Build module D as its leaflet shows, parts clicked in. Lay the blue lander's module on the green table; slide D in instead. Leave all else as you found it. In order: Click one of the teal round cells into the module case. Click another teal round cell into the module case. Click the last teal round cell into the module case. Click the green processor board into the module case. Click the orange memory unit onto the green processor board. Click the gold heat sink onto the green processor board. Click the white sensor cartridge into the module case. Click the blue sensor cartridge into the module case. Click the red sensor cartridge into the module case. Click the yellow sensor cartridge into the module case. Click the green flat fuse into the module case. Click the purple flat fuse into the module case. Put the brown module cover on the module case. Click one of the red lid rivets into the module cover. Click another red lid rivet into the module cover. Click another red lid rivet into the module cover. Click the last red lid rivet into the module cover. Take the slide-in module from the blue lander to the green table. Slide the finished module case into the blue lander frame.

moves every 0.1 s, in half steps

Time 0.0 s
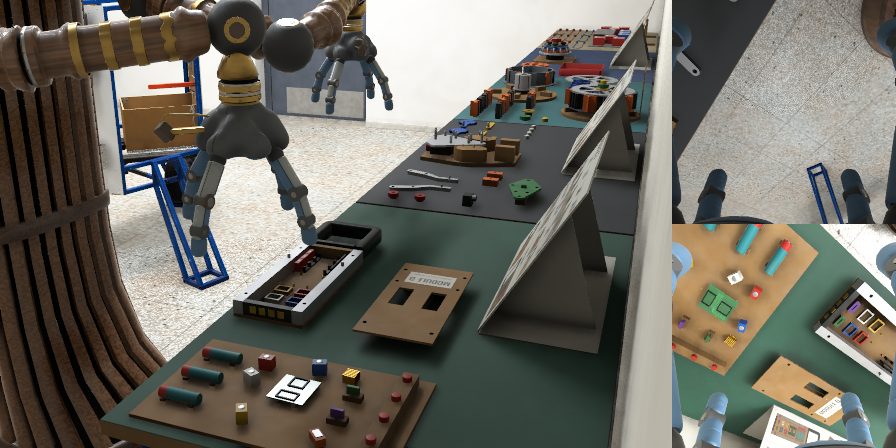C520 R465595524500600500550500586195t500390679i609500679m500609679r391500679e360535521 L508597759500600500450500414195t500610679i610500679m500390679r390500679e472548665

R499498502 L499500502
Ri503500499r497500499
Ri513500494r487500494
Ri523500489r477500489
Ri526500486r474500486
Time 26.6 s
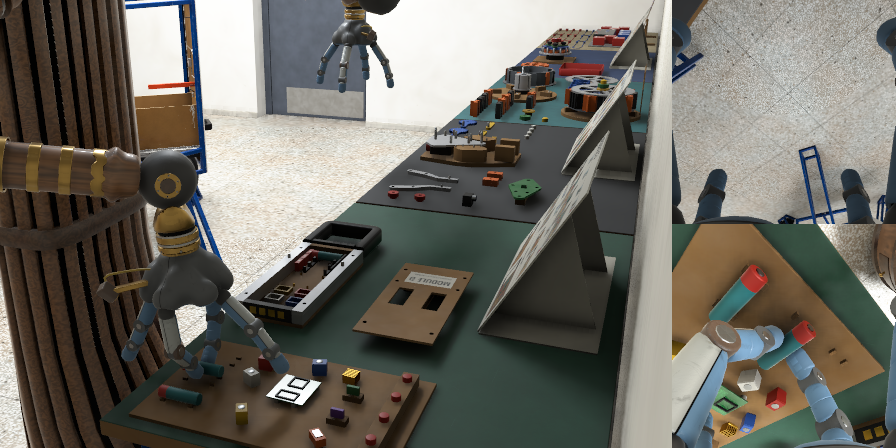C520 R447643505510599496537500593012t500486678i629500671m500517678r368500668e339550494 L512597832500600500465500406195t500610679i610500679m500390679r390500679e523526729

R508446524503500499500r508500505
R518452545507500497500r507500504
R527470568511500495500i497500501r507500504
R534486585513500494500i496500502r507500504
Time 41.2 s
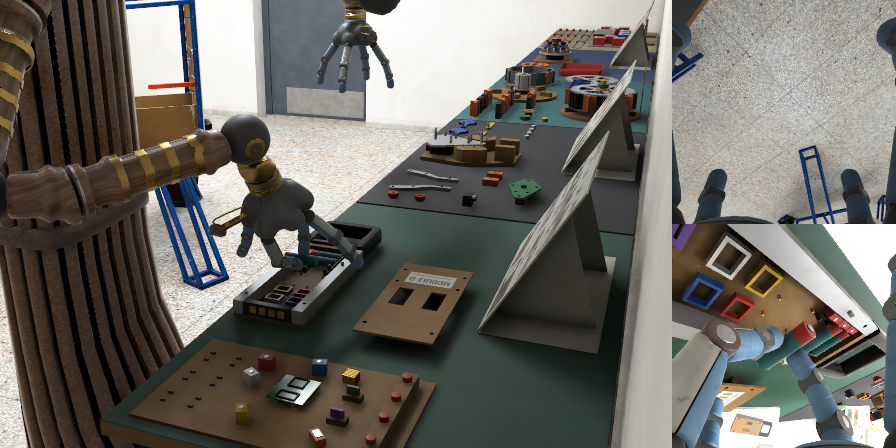C520 R481635586527588539534453581012t500486678i624500674m500517678r384500677e370581511 L512597832500600500465500406195t500610679i610500679m500390679r390500679e523526729

R530510578508500496500
R522512558507502497500
R513510535
R505504518
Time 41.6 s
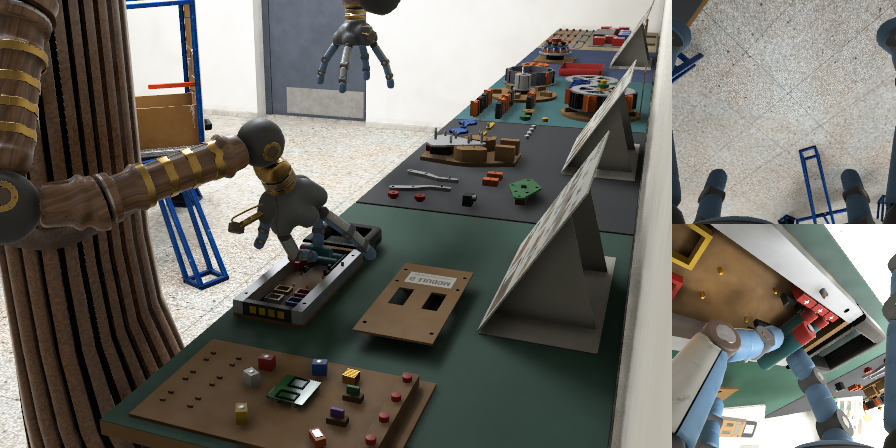C520 R487637600529585543533449579012t500486678i624500674m500517678r384500677e376587517 L512597832500600500465500406195t500610679i610500679m500390679r390500679e523526729

hold
R498498499501500498500
Re498504506
hold
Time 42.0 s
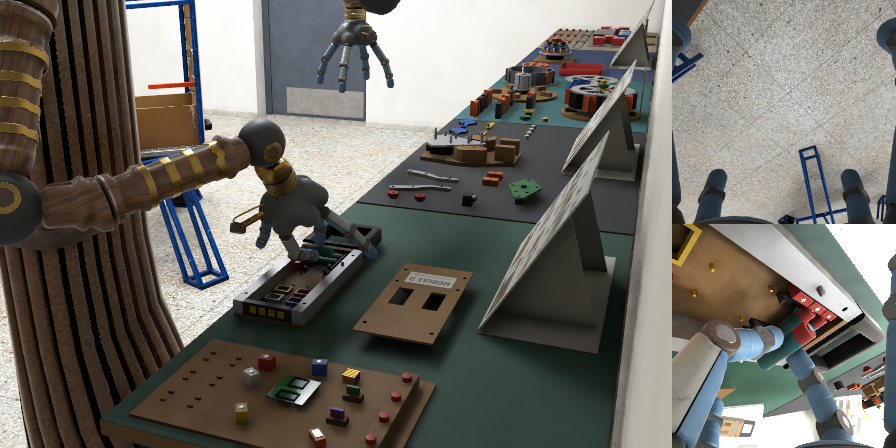C520 R488637601530585544533448579012t500486678i624500674m500517678r384500677e377588518 L512597832500600500465500406195t500610679i610500679m500390679r390500679e523526729

hold
R495510497500498500500
R495522497
R497522498
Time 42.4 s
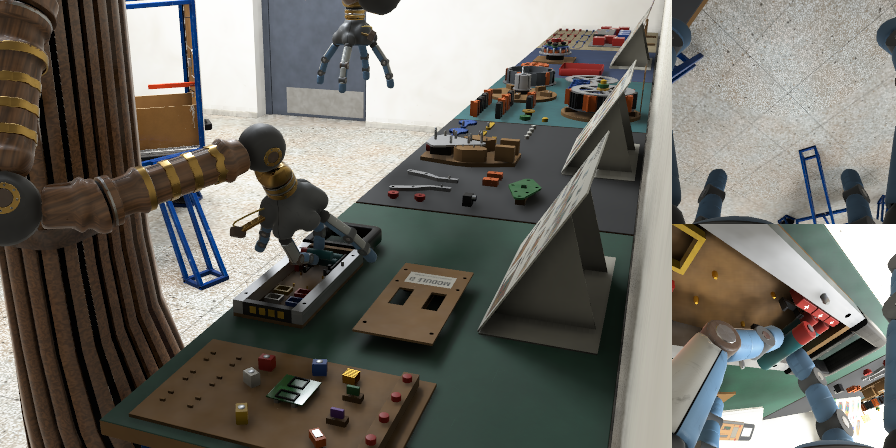C520 R487640601529585544532448579012t500486678i624500674m500517678r384500677e376588518 L512597832500600500465500406195t500610679i610500679m500390679r390500679e523526729

R497518498
R497516498
R498514499
R497510501
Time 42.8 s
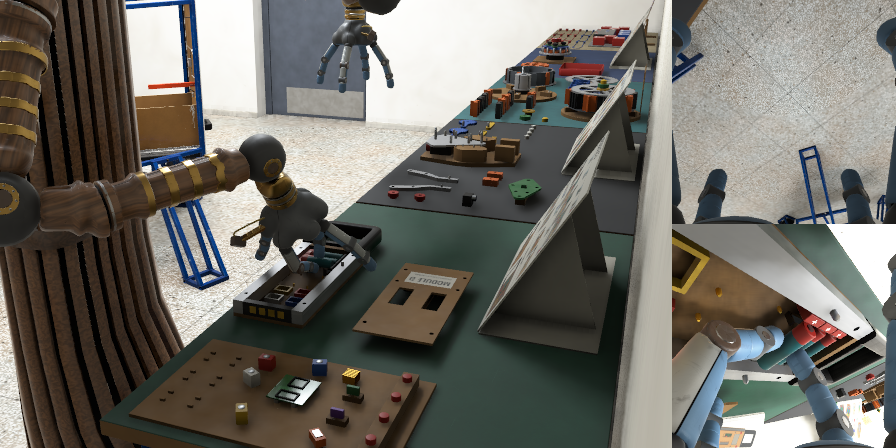C520 R487644601529585544532448579012t500486678i624500674m500517678r384500677e376588519 L512597832500600500465500406195t500610679i610500679m500390679r390500679e523526729

R496508499
hold
R498504499
R498504499
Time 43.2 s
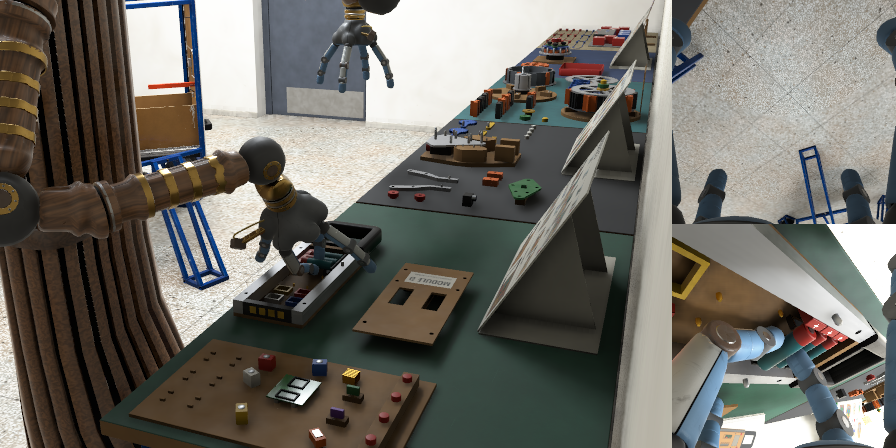C520 R487645601529585544532448579011t500486678i624500674m500517678r384500677e375588519 L512597832500600500465500406195t500610679i610500679m500390679r390500679e523526729

hold
R498498499
hold
R498500499
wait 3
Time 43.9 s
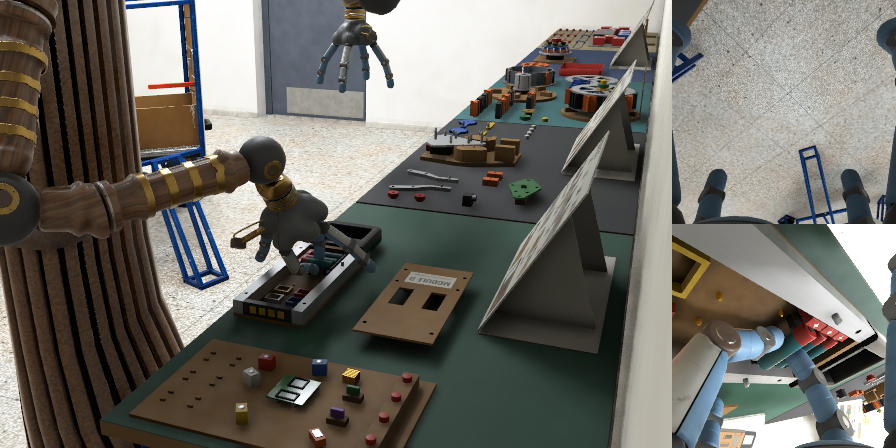C520 R487644601529585544532448579011t500486678i624500674m500517678r384500677e375588519 L512597832500600500465500406195t500610679i610500679m500390679r390500679e523526729

R498498499
hold
Rt500509494m500483490r501500500
R497500501t500505498i502500499m500492496
R497504501499498497500t500500501i501500500m500501500r499500500
R498502499499496504500t500499500r499500500
R499498497501492517500m500501500
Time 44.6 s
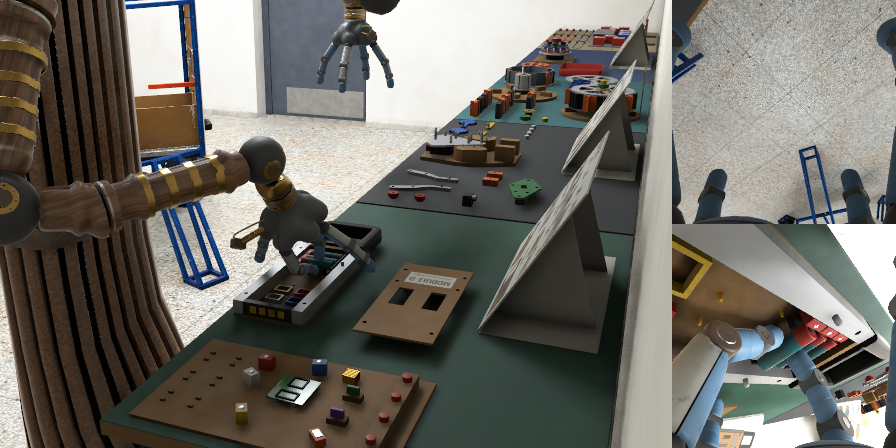C520 R487644600528585544532449580015t500485679i624500674m500519679r383500677e377587518 L512597832500600500465500406195t500610679i610500679m500390679r390500679e523526729

R501492498493492522500t500499499i499500500
R500486500483496518500i504500498m501500500r491500495
R498484499482500509500t500504501i522500483r471500481
R498482496489502502500t500504501
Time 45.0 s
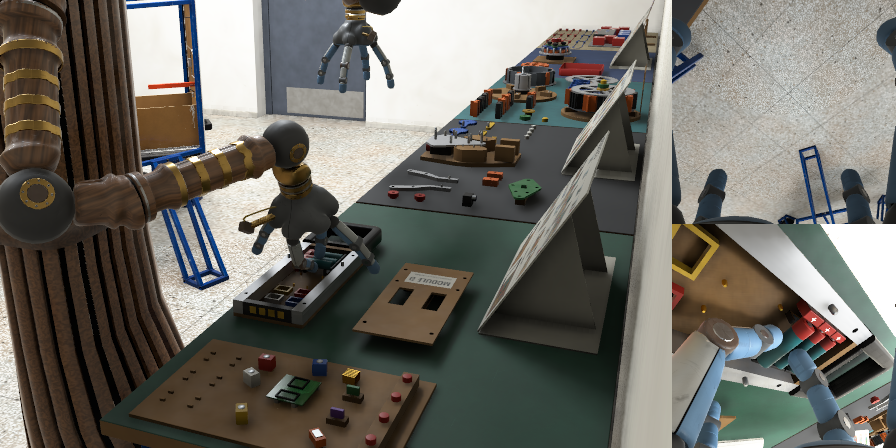C520 R487642600515592537535460585015t500485678i630500670m500520679r373500671e389586518 L512597832500600500465500406195t500610679i610500679m500390679r390500679e523526729

R496486495496500499500t500504500i516500487
R495494497t500506500
hold
R498502499t500505500
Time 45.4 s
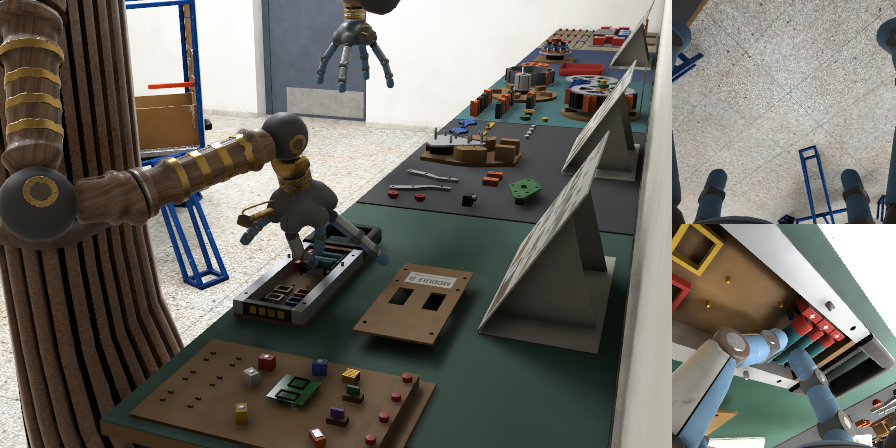C520 R487641600515593535535462586008t500492679i645500658m500520679r355500658e390586517 L512597832500600500465500406195t500610679i610500679m500390679r390500679e523526729

R500506500t500503498i499500501m500494498r501500500
R499512502t500501499i501500500m500497500r499500499
R497514501500500500500m500496500r499500499
R497512501t500498501m500501501
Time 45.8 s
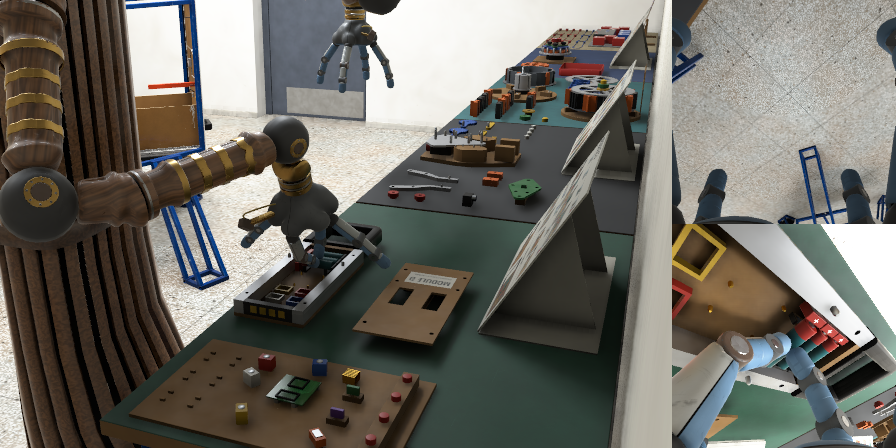C520 R487642600515593535535462586001t500495677i646500657m500516678r355500658e390586517 L512597832500600500465500406195t500610679i610500679m500390679r390500679e523526729

R497514501t500501500i498500502m500497498r502500502
R499516502t500503498i494500505m500494496r506500505
R497514501i493500506r508500506
R497514501t500502499i493500506r508500506
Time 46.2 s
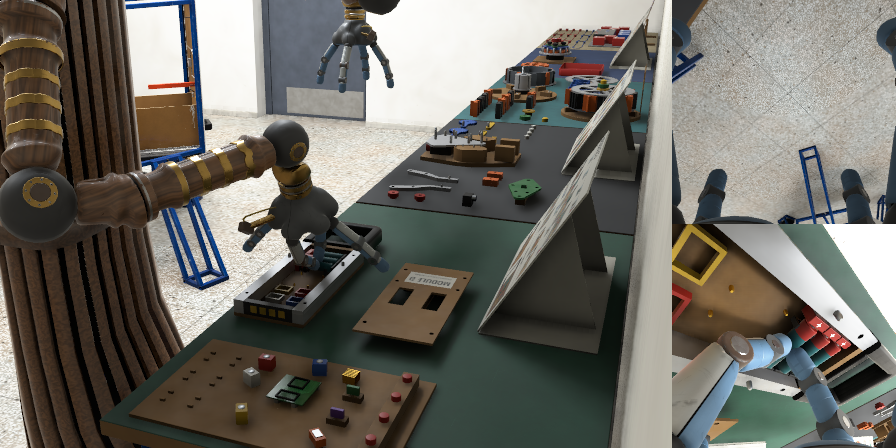C520 R487644599515592535535462585001t500496677i642500661m500517678r359500661e389586517 L512597832500600500465500406195t500610679i610500679m500390679r390500679e523526729

Rt500501500i493500506r507500505
hold
Rt500501499i498500501r505500504
Rr505500504
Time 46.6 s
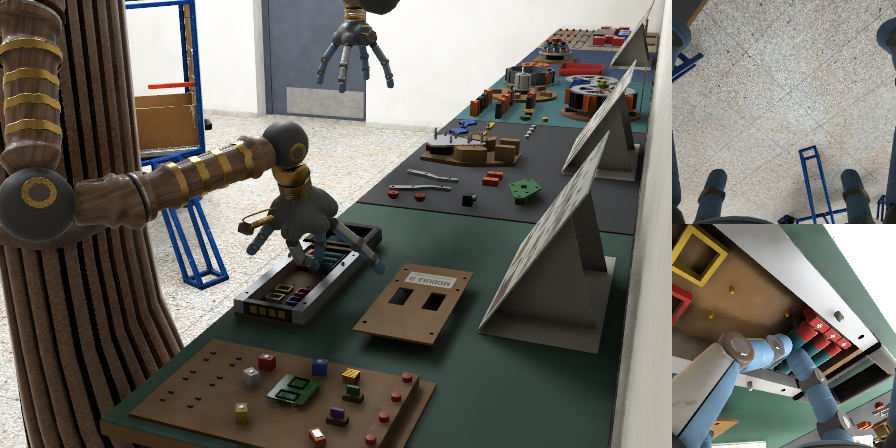C520 R487644599515592535535462585001t500497677i635500667m500517678r366500666e389586517 L512597832500600500465500406195t500610679i610500679m500390679r390500679e523526729

hold
R497502501
R497486501t500501500m500494498r502500501
R497468491t500501500i503500498m500497499r501500500
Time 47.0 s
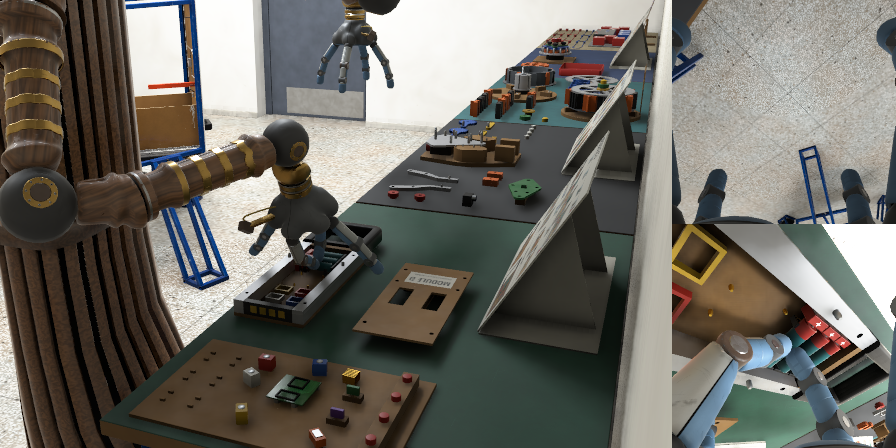C520 R487643600515593535535462586000t500496676i631500670m500514676r370500670e390586517 L512597832500600500465500406195t500610679i610500679m500390679r390500679e523526729

R496452473497500501500t500497500m500504501r496500498
R495458446493500503500t500489501i507500495m500507502r490500493e501480477
R494478422492500504500t500488502i511500492m500505502r488500491
R494492405492502504500i510500492m500502501r494500495
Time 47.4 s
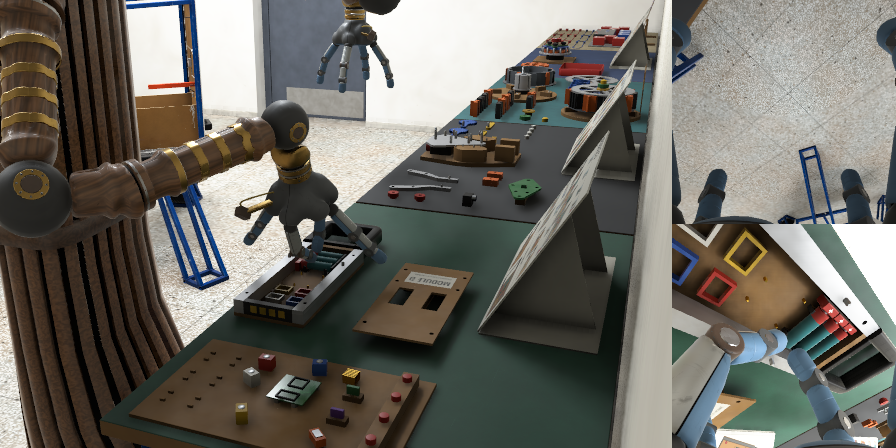C520 R487635591514594532536465587009t500490677i635500667m500518678r364500666e389581512 L512597832500600500465500406195t500610679i610500679m500390679r390500679e523526729

R493500402489502505500t500496501i509500492m500498500r495500496
R493500402489500505500i505500496m500497500
R493500402489500505500t500499500i505500496r495500496
R494502400489502505500i505500496r495500496
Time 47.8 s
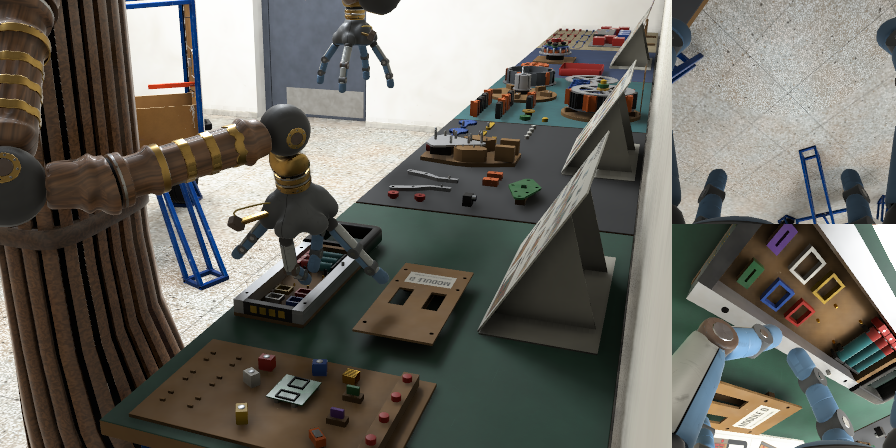C520 R486635569511596525538473589014t500484678i642500661m500518678r361500664e384574504 L512597832500600500465500406195t500610679i610500679m500390679r390500679e523526729

R493500402489502505500r495500496
R493500402489500505500r495500496
R493500402489500505500
R493502402491502503500
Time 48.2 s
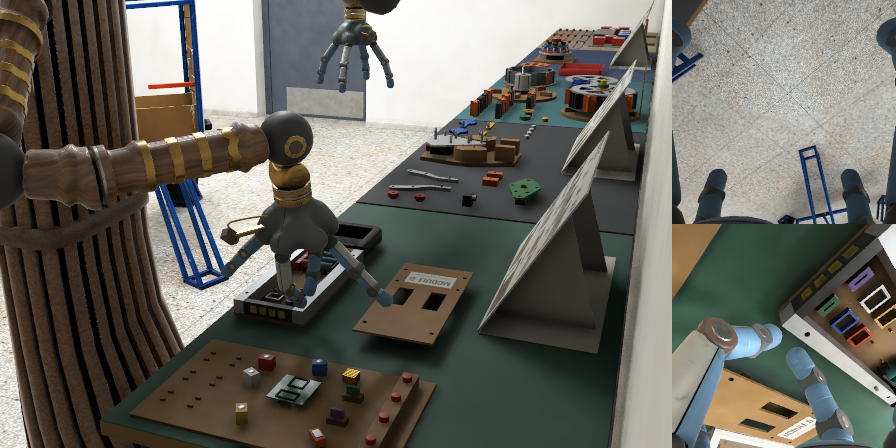C520 R484636547507598517539481590014t500483678i646500658m500517679r356500659e381567497 L512597832500600500465500406195t500610679i610500679m500390679r390500679e523526729

R494500400489502502500r498500498
R495500403488500504500
R493500402489500505500
R493502402489502505500r497500497
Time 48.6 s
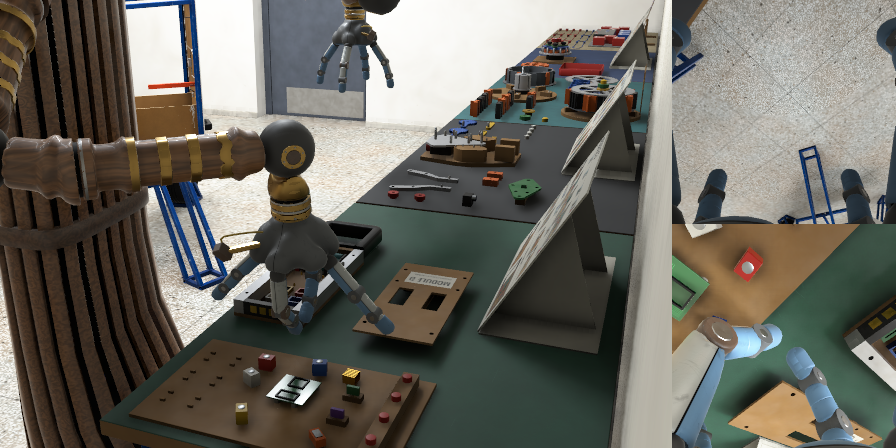C520 R483636521504600509540491591014t500483678i646500657m500517679r356500660e379560493 L512597832500600500465500406195t500610679i610500679m500390679r390500679e523526729

R493504402488502504500
R494508405488502504500
R494512412
R494512429494500501500e505482489
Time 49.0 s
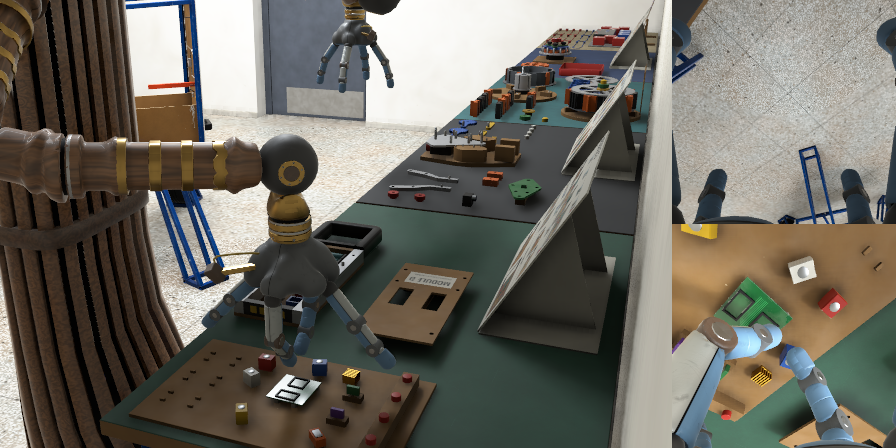C520 R482638500501600502541498591014t500483678i646500657m500517679r356500660e378555490 L512597832500600500465500406195t500610679i610500679m500390679r390500679e523526729

R496510449
R497508472
hold
hold
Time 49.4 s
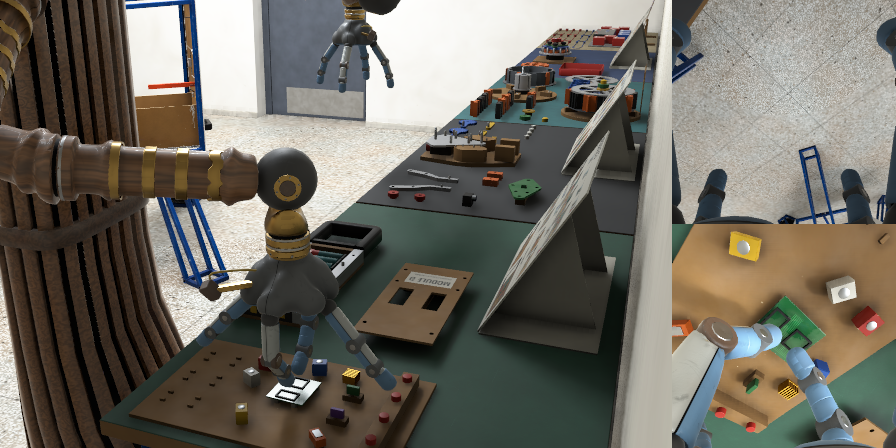C520 R482640493500600501541499591014t500483678i646500657m500517678r356500660e378554489 L512597832500600500465500406195t500610679i610500679m500390679r390500679e523526729

hold
hold
R496506499
R496514499
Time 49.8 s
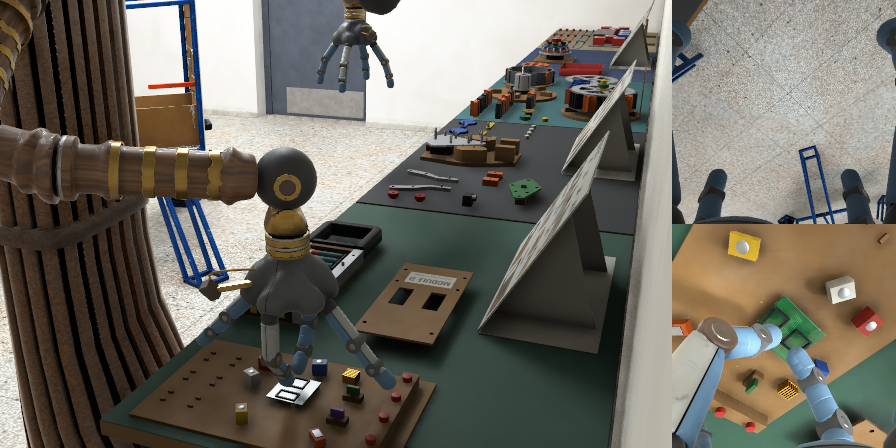C520 R482640493500600500541500591014t500483678i646500657m500517678r356500660e378554489 L512597832500600500465500406195t500610679i610500679m500390679r390500679e523526729

R497516501
R497512501
R498510499
R498510499
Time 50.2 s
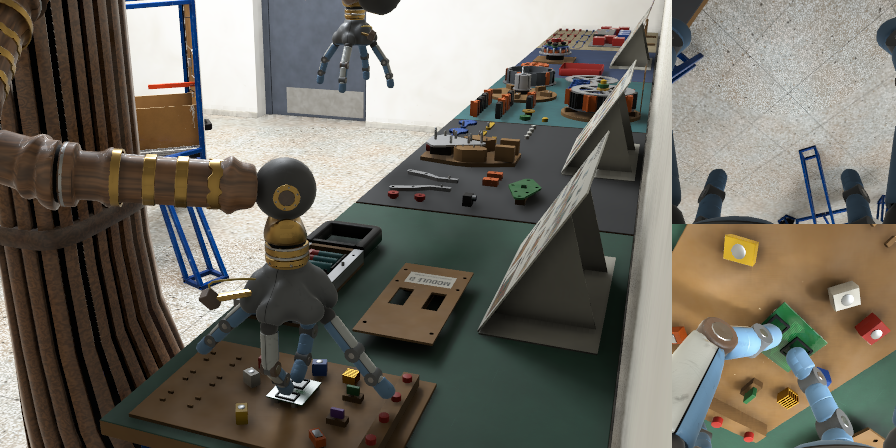C520 R482644493500600500541500591014t500483678i646500657m500517678r356500660e378555490 L512597832500600500465500406195t500610679i610500679m500390679r390500679e523526729

hold
hold
Rt500504500m500496500r498500498
hold
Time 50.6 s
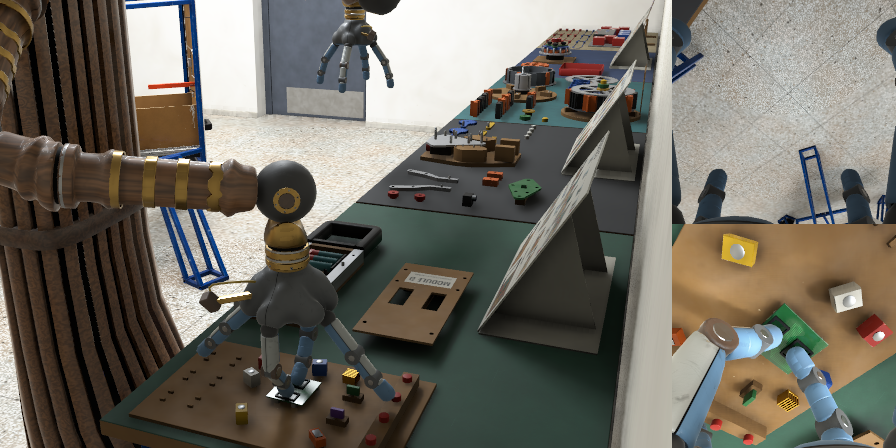C520 R482644493500600500541500591011t500485678i646500657m500515679r357500660e378556490 L512597832500600500465500406195t500610679i610500679m500390679r390500679e523526729

Rt500504500m500496500
Rt500504500m500495500
Rt500504500
Rt500504500m500495500
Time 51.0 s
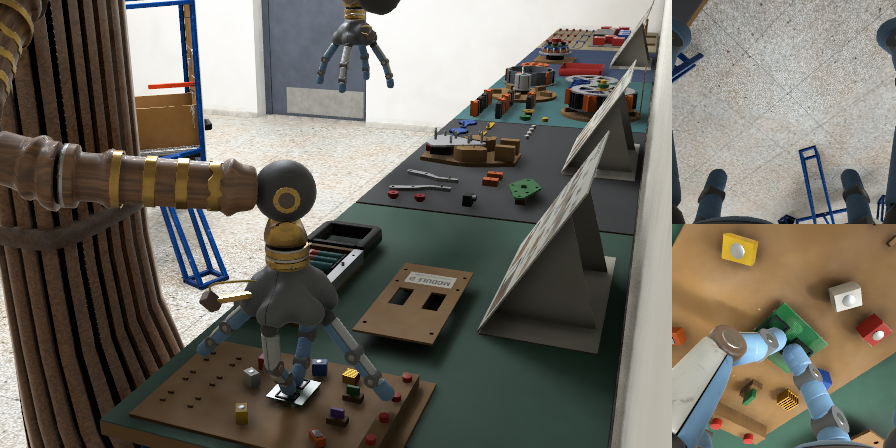C520 R482644493500600500541500591003t500489679i646500657m500512679r357500661e378556490 L512597832500600500465500406195t500610679i610500679m500390679r390500679e523526729

Rt500505500m500494500
Rt500503499i499500501m500494497
Rt500507496i495500504m500487493r500500499
Rt500512493i493500506m500481488r504500503
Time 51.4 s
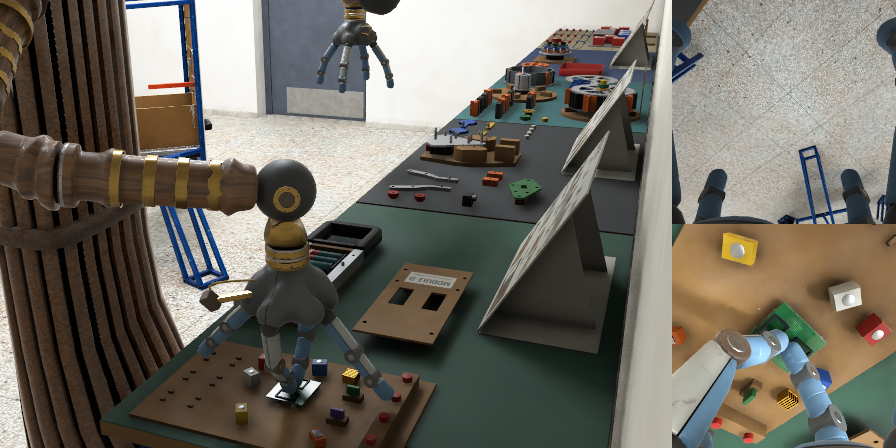C520 R482644493500600500541500591000t500492679i643500660m500508679r359500662e378556490 L512597832500600500465500406195t500610679i610500679m500390679r390500679e523526729

Rt500512492i492500506m500481488r507500506
Ri492500506r506500505
Ri492500506r505500503
Ri492500505r504500503
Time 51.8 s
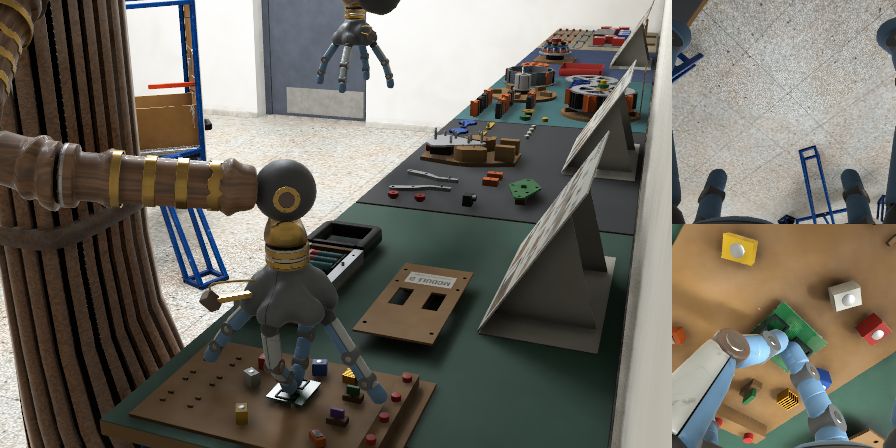C520 R482644493500600500541500591000t500491679i634500667m500508679r370500670e378556490 L512597832500600500465500406195t500610679i610500679m500390679r390500679e523526729

Ri492500505r502500501
R497494501499500502500i492500505r499500499
R497480501i492500505
R498464513i491500505r503500502
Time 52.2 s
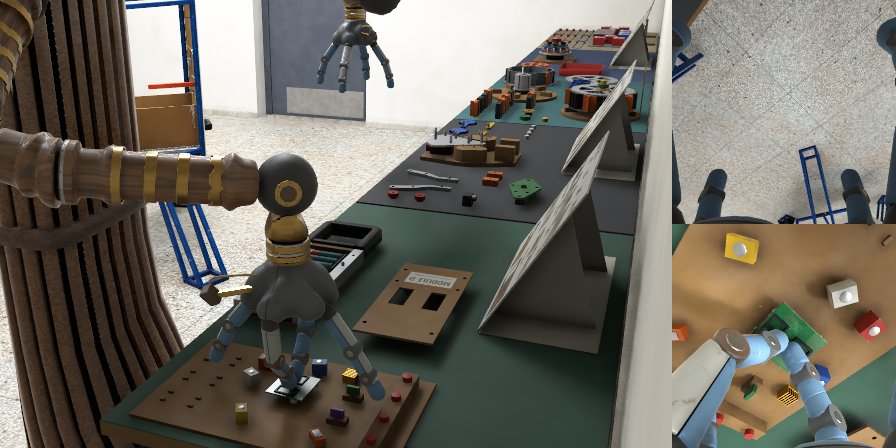C520 R482641493500600500541500591000t500492679i624500673m500508679r371500671e379555489 L512597832500600500465500406195t500610679i610500679m500390679r390500679e523526729

R498452532i492500504r505500503
R498458557
R498476578i495500502r502500501
R500492594r502500501e522512507
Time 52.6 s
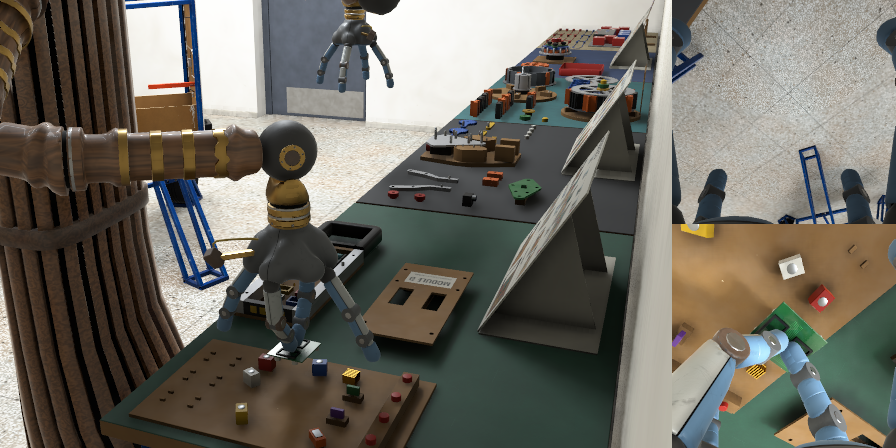C520 R482634508500600500541500591000t500492679i617500676m500508679r375500673e379555489 L512597832500600500465500406195t500610679i610500679m500390679r390500679e523526729

R500498598
R500498598500498500500
R500500598r502500501
R500500598502498501500
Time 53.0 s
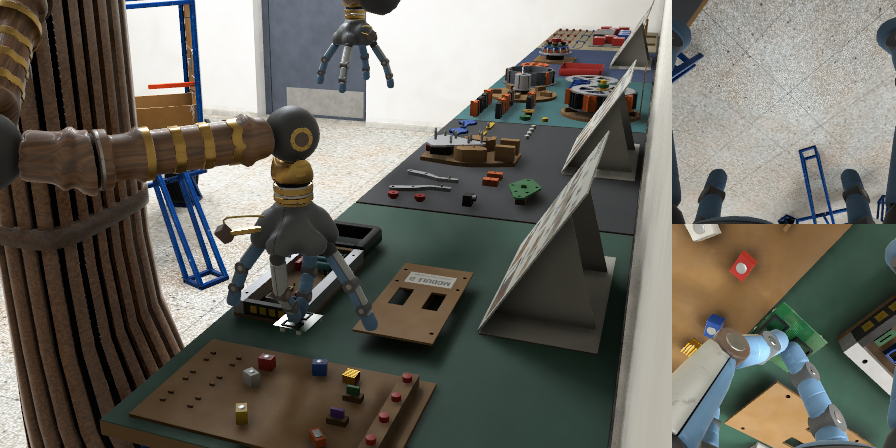C520 R482634530500600499540501591000t500492678i616500677m500508679r377500674e384559492 L512597832500600500465500406195t500610679i610500679m500390679r390500679e523526729

R500500598
R500500598r502500501
R497500599
R498500597501498498500
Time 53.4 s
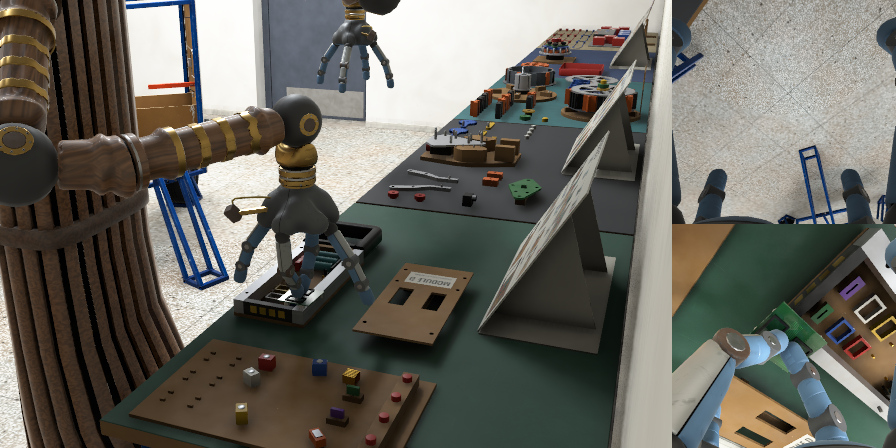C520 R482634552500600499540501592000t500492678i615500677m500508679r379500675e392565497 L512597832500600500465500406195t500610679i610500679m500390679r390500679e523526729

R498500597
R500500598502498501500
R501502597502498501500
R500506594
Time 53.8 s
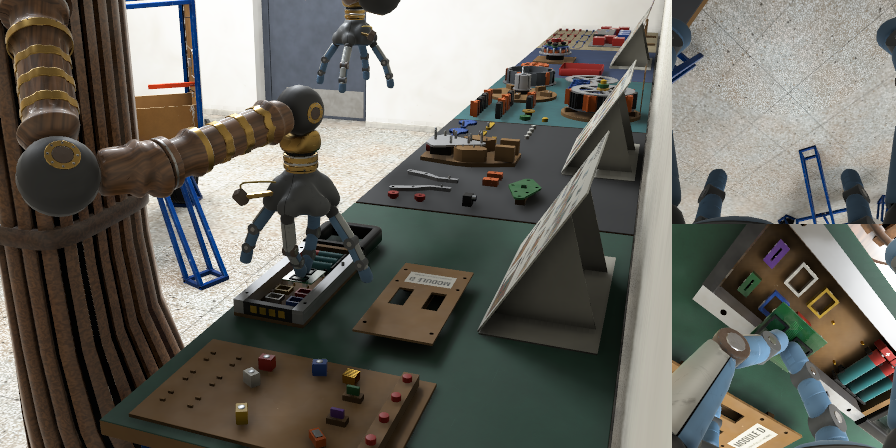C520 R483634574500600500539500592000t500492678i615500677m500508679r379500675e403571505 L512597832500600500465500406195t500610679i610500679m500390679r390500679e523526729

R496508589
R496510574
R498510549
R498508528
